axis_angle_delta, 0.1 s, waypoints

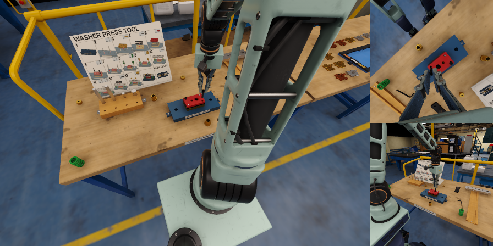R 408 -130 152, 0 0 -100, 42 91 0, 11. Base. Camera -15 111 625, 50 -18 -85, -34 -94 0

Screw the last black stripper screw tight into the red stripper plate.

position: -0.1 -0.4 -1.4; rotation: 0.15 -0.17 0.97 2.6; gripper: 0.7
base: 0.0 0.0 0.0
